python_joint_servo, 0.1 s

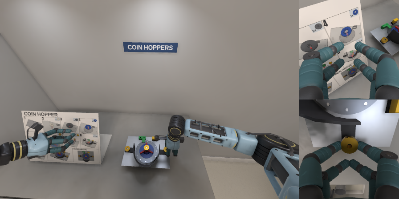R joints 56 47 -77 113 64 -86 74, 402 -152 77, 0 1 -100, 99 -16 0, 22, tips 19 -19 131, 19 20 130, -19 7 127, -19 -6 126. L joints 49 108 -73 124 145 -21 21, 442 331 228, 63 -53 -57, -64 -76 0, 18, tips 18 17 130, 19 -17 131, -19 -17 131, -19 17 131. Torso joints 813. Base. Camera 138 -8 664, 77 -8 -63, -11 -99 0
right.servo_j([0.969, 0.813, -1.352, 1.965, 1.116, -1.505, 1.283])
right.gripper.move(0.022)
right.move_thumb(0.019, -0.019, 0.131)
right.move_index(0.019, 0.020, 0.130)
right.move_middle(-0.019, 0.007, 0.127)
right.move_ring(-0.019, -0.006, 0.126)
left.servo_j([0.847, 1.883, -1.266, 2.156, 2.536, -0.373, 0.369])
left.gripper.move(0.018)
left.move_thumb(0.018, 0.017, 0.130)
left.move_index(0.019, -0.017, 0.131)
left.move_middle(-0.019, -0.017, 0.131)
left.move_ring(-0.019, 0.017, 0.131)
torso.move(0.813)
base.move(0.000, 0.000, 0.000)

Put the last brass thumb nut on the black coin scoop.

right.servo_j([0.958, 0.811, -1.359, 1.954, 1.103, -1.489, 1.279])
right.gripper.move(0.007)
right.move_thumb(0.019, -0.008, 0.126)
right.move_index(0.019, 0.004, 0.124)
right.move_middle(-0.019, 0.003, 0.125)
right.move_ring(-0.019, -0.003, 0.125)
